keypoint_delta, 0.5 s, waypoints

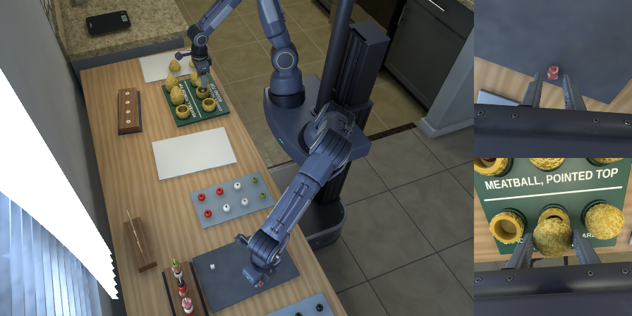R -157 1084 1308, 0 100 0, -36 0 93, 55. L 67 1143 446, -1 100 0, 76 0 65, 28. Base. Camera 1191, 0 78 63, 100 0 0

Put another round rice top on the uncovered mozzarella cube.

R499501502498499504501499495 L499500501 B500500500
